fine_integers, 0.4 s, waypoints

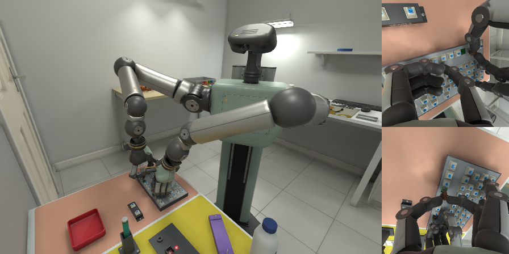R 340 -376 48, -6 2 -100, -98 18 6, 6, tips 0 -14 129, 23 80 145, 0 9 131, -23 80 145. L 357 -310 35, -10 -48 -87, -70 -59 41, 0, tips 0 0 145, 23 -11 108, 0 -12 108, -23 -11 108. Base. Camera 846 9 540, -87 -30 -39, -34 94 2
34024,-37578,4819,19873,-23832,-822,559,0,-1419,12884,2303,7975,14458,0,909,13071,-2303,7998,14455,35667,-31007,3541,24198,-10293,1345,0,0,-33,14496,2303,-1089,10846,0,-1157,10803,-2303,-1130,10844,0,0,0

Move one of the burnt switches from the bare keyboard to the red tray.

34279,-37657,5380,19972,-23736,-840,0,0,-996,12686,2303,7983,14451,0,93,12603,-2303,7956,14478,35812,-30758,4138,24199,-10292,1345,0,0,-42,14499,2303,-1073,10793,0,-1142,10787,-2303,-1195,10819,-3,7,0
